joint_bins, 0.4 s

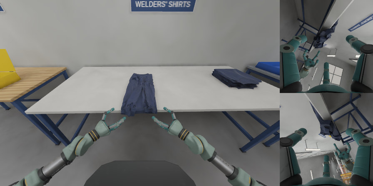R joints 11 44 -34 116 -136 8 54, 514 -126 17, 74 68 0, -58 64 -50, 114, tips 0 -65 147, 56 32 147, -56 33 146. L joints 11 46 -35 116 -148 5 70, 512 140 12, 75 -66 0, 58 65 50, 115, tips 0 65 146, 57 -32 147, -57 -33 146. Torso joints 266. Base. Head 0 36. Camera 111 0 497, 81 0 -58, 0 -100 0

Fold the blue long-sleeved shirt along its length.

134 126 126 125 129 131 127 205 128 128 128 128 128 128 128 128 128 128 119 134 126 154 138 92 206 128 128 128 128 128 128 128 128 128 128 128 128 128 128 128
